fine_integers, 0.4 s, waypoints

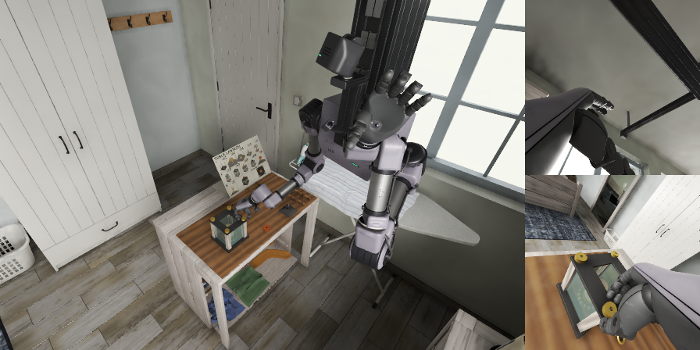R 317 -392 174, 0 0 -100, 64 -76 0, 34, tips 15 23 125, 23 71 125, 5 71 126, -11 40 66, -27 37 59. L 512 331 1127, 86 44 25, 36 -18 -92, 96, tips 15 12 123, 26 -105 124, 5 -106 125, -16 -106 122, -40 -102 103. Base. Camera 897 563 1322, -47 -64 -61, -80 60 0
31669,-39192,17378,-29479,-10774,-19,3359,1489,2254,12465,2262,7090,12544,500,7137,12576,-1129,3989,6575,-2699,3733,5910,51197,33089,112669,-13163,5290,-12016,9600,1504,1198,12309,2592,-10544,12443,500,-10621,12530,-1612,-10632,12169,-3973,-10203,10318,0,0,0

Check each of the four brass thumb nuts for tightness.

31617,-39140,17461,-29913,-10931,-155,2277,1489,2854,12465,2260,6572,12543,500,6537,12576,-1135,3988,6585,-2701,3732,5919,51202,33093,112675,-13164,5289,-12017,9600,1500,1195,12309,2592,-10540,12444,500,-10617,12531,-1611,-10632,12169,-3972,-10201,10319,8,-30,3
